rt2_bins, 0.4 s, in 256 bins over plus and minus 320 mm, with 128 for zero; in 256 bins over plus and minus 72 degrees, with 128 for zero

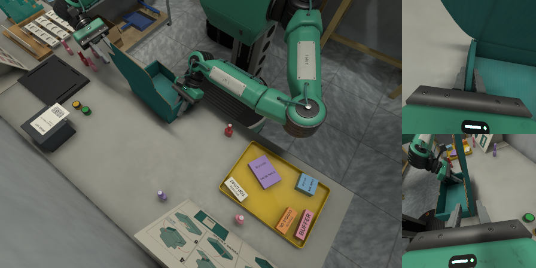R 596 -172 168, 0 85 -53, 100 -3 -6, 33. L 547 95 27, 62 -3 -78, -4 -100 1, 16. Base. Camera 832 481 752, -33 -31 -89, -67 74 -1

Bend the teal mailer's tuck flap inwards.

0 128 151 128 128 126 128 254 127 129 131 128 130 128 177 128 128 128
